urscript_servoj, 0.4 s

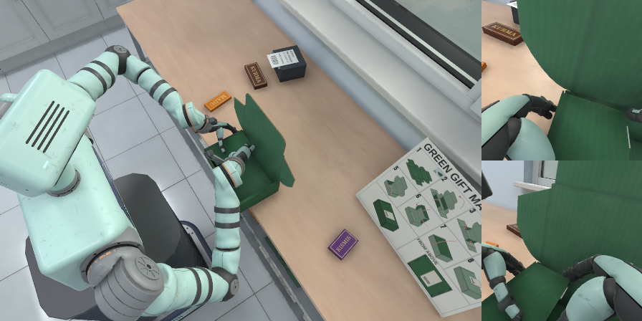R joints 31 16 -37 113 42 -83 87, 454 40 106, -1 57 -82, 100 7 4, 81, tips 13 -15 101, 17 91 104, 3 94 103. L joints 59 58 -77 117 45 -60 162, 476 104 61, 12 -73 -67, -76 -50 41, 81, tips 14 20 98, 18 -98 99, 3 -99 100. Torso joints 249. Base. Camera 219 -423 1021, 23 42 -88, 84 -54 -4
servoj([0.5492, 0.2837, -0.6434, 1.9769, 0.7258, -1.4439, 1.5139]) # right
rq_move(0) # right
set_thumb([0.013, -0.015, 0.101]) # right
set_index([0.017, 0.091, 0.104]) # right
set_middle([0.003, 0.094, 0.103]) # right
servoj([1.0298, 1.0207, -1.3517, 2.0337, 0.7812, -1.0387, 2.8296]) # left
rq_move(0) # left
set_thumb([0.014, 0.020, 0.098]) # left
set_index([0.018, -0.098, 0.099]) # left
set_middle([0.003, -0.099, 0.100]) # left
set_torso([0.249])
set_base([0.000, 0.000, 0.0000])

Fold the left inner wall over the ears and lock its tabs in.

servoj([0.4688, 0.2040, -0.6770, 1.8786, 0.5319, -1.2912, 1.5665]) # right
set_index([0.018, 0.093, 0.101]) # right
servoj([1.0081, 1.0489, -1.3292, 2.0304, 0.8054, -0.9505, 2.7732]) # left
set_thumb([0.011, 0.019, 0.098]) # left
